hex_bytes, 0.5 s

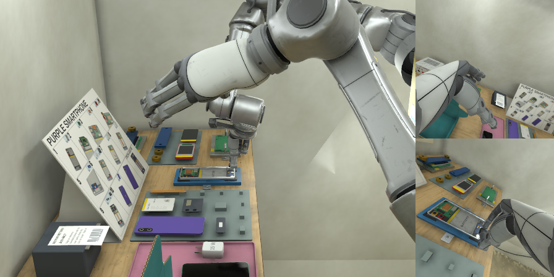R 49 593 1314, -14 99 5, 6 -4 100, 2, tips 17 37 122, 19 64 124, 7 47 72, -11 45 64. L -38 212 720, -33 62 71, 89 -5 46, 104, tips 9 10 133, 25 -112 135, 7 -113 135, -11 -113 131. Base. Camera 653, -1 36 93, 100 4 0

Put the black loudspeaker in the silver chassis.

818A4E9777FC81681BFFF800800800800800800800800800800800800808805806800800800000800800800800800800800800800800800800800800800
